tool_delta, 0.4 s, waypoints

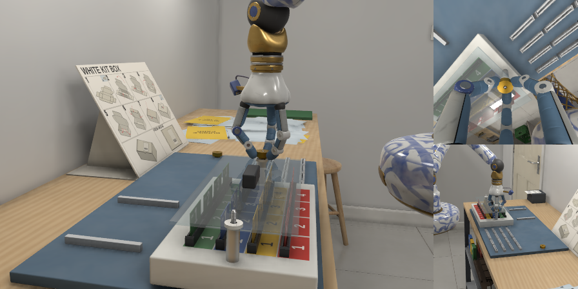R 92 181 771, 1 100 -1, 100 -1 10, 20, tips 0 -20 145, 16 9 145, -13 10 144. Base. Camera 298, 0 21 98, 100 -2 0

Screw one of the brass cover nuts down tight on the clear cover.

R499499504499499510486t500511495i485492492m512489492 B500500500
